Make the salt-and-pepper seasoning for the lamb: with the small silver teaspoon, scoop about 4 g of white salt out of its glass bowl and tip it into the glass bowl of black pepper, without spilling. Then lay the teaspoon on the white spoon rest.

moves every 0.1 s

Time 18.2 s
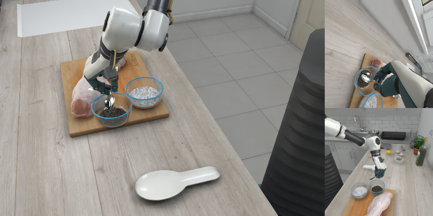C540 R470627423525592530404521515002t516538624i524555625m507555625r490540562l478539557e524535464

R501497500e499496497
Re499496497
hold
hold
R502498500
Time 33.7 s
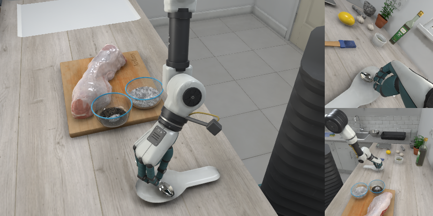C540 R501656372498600498427497432002t516538624i524555625m507555625r490540562l478539557e524542435

R501498500
hold
hold
hold
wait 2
R502497501
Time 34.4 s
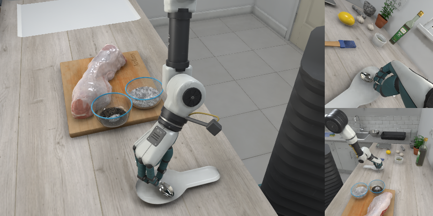C540 R501656372498600498427497432002t516538624i524555625m507555625r490540562l478539557e524542435

hold
hold
R501498501
hold
Rt500502500i500499500m500499500
Rt499500500i500499500m500499500
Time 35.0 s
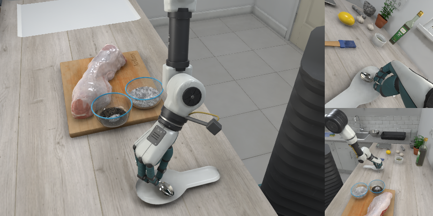C540 R501655372498600498427497432003t516537625i524555625m507555625r490540562l478539557e524542435

Rt500498500i500502500m500502500
Rt500496500i500505500m500505500
Rt500492500i500509500m500510500r500500501l500500501
Rm500508500r500500502l500500502
Rt500496500
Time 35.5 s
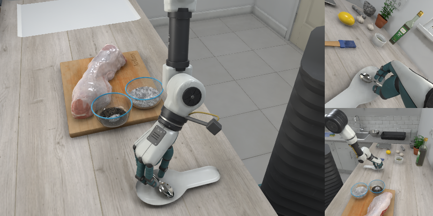C540 R501655372498600498427497432019t515530625i524563625m507564625r490540563l478539558e524542435

Ri499502500r500500502
Rr500500502l501500501
hold
R502496500
R502491500
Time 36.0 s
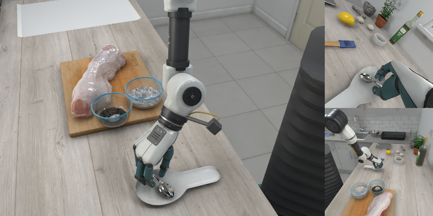C540 R501655372498600498427497432021t515529625i523565625m507565625r490540566l479539559e524542435

R501484500500501500500t500489500i500511500m499511500
R500477500t500479500i500521500m499520500
R500470500i500518500
R500463500500500501500
R501458500
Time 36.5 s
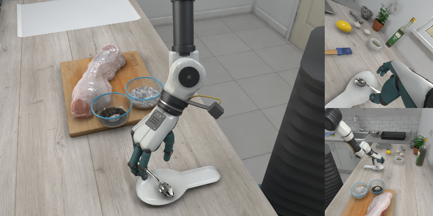C540 R500642372498600498426497432062t515509625i524585626m506585625r490540566l479539559e524536443

R502456500
R502460501
R503466501
R503477501
R502488500
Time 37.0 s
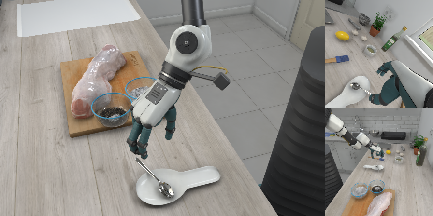C540 R501626372498600498426497432063t515508625i524585626m506585625r490540566l479539559e525529455

R501496500500500499500
hold
hold
hold
hold
hold
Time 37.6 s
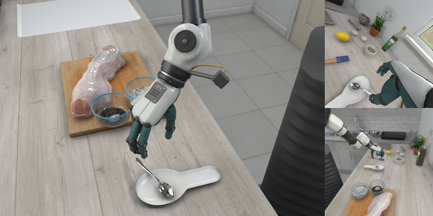C540 R501625372499600497426497432063t515508625i524585626m506585625r490540566l479539559e525529455

R501499499
hold
hold
hold
hold
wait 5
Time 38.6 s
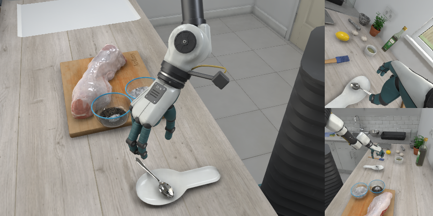C540 R501626372499600497426497432063t515508625i524585626m506585625r490540566l479539559e525529455

hold
hold
hold
hold
hold
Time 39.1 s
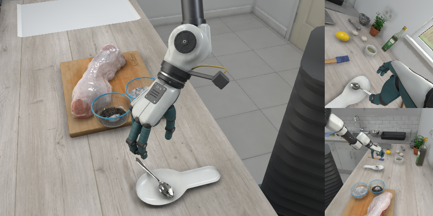C540 R501626372499600497426497432063t515508625i524585626m506585625r490540566l479539559e525529455

done
